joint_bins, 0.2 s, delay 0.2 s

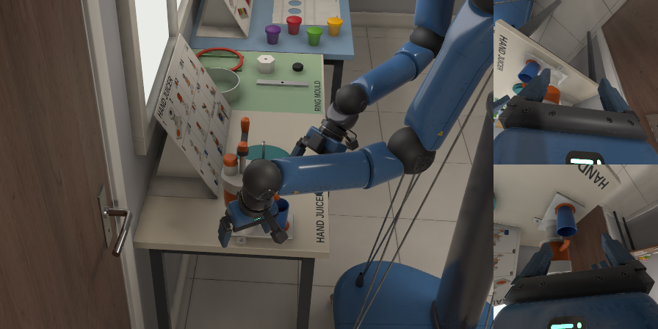R joints -45 -12 101 -3 -49 5, 385 80 922, 49 43 -76, -67 75 0, 94. L joints 19 13 85 20 -95 -80, 525 289 943, 15 -30 -94, 89 45 0, 92. Torso joints 830. Base. Camera 510 1350 1984, 1 -78 -63, -100 -2 1

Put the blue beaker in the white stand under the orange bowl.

done
